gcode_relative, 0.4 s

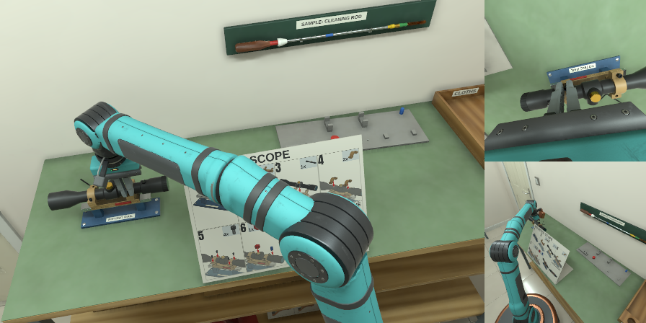R 573 527 972, 0 0 -100, 0 100 0, 7. Base. Camera -147 281 1757, 70 -6 -72, -15 -99 -7

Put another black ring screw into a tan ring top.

G91 G1 X0.0 Y0.2 Z-3.1 A0.0 B0.0 C0.0 S0.0
